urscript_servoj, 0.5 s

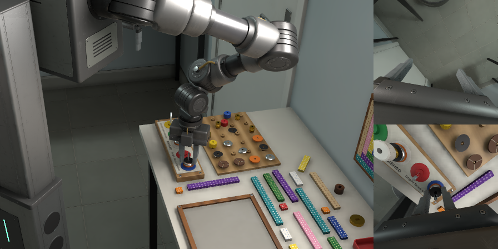R joints 62 43 -123 116 -47 -40 -41, 282 -290 52, 0 0 -100, 25 -97 0, 28. L joints 38 -6 -6 64 -3 -103 11, 633 172 170, 0 0 -100, 0 100 0, 110. Torso joints 890. Camera -801 -832 1010, 73 37 -57, 48 -88 3
servoj([1.0779, 0.7515, -2.1476, 2.0296, -0.8254, -0.6941, -0.7103]) # right
rq_move(189) # right
servoj([0.6697, -0.0981, -0.1052, 1.1228, -0.0503, -1.7987, 0.1924]) # left
rq_move(0) # left
set_torso([0.890])

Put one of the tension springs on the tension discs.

servoj([1.1082, 0.7601, -2.1448, 2.0772, -0.8702, -0.6955, -0.6629]) # right
rq_move(154) # right
